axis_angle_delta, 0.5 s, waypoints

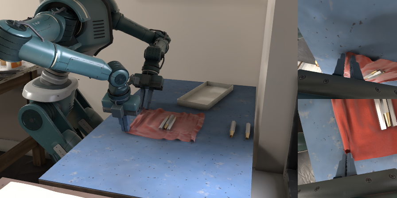R 276 -297 20, 5 34 -94, 99 -17 0, 2. L 303 -81 17, -9 -51 -85, 99 -15 -2, 14. Base. Camera 502 -1342 475, -13 94 -32, 99 15 1

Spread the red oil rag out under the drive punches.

right position: -0.1 0.0 0.2; rotation: 0.77 -0.64 0.04 0.4; gripper: 0.0
left position: 0.3 0.0 0.2; rotation: 0.01 -0.97 0.25 0.1; gripper: 0.0
base: 0.0 0.0 0.0
